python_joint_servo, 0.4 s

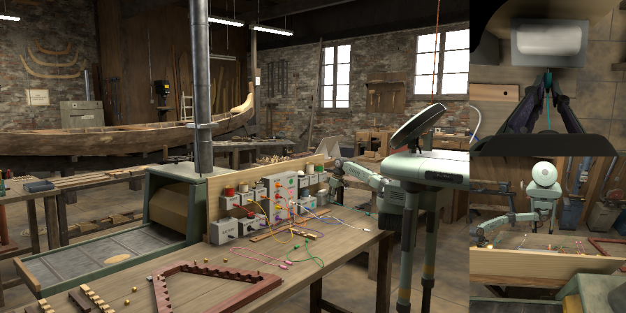R joints 69 96 -77 57 91 -90 -12, 779 -427 58, 25 1 -97, 2 -100 -1, 13. Torso joints 586. Base. Camera -389 1554 698, 71 -69 -16, -70 -72 -2
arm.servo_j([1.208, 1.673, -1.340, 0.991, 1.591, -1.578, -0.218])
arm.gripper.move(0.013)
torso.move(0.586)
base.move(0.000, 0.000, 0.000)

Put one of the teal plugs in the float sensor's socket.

arm.servo_j([1.173, 1.664, -1.335, 0.941, 1.575, -1.547, -0.238])
arm.gripper.move(0.007)
